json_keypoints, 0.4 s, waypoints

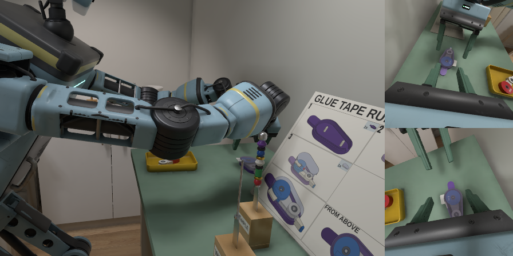R 667 30 69, -1 59 -81, 100 2 0, 78. L 661 116 89, 10 -84 -54, -99 -12 0, 40. Camera 362 -817 367, 14 95 -27, 99 -13 5
{"right": {"points": [668.9, -40.0, 165.8, 618.3, 29.3, 68.7, 716.1, 31.3, 68.5]}, "left": {"points": [648.8, 216.5, 153.5, 631.4, 112.2, 89.2, 690.9, 119.6, 89.2]}}

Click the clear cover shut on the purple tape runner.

{"right": {"points": [670.1, -61.7, 232.3, 619.2, 7.5, 135.3, 717.0, 9.6, 134.8]}, "left": {"points": [646.8, 236.2, 169.5, 629.0, 132.0, 105.3, 688.5, 139.3, 105.0]}}
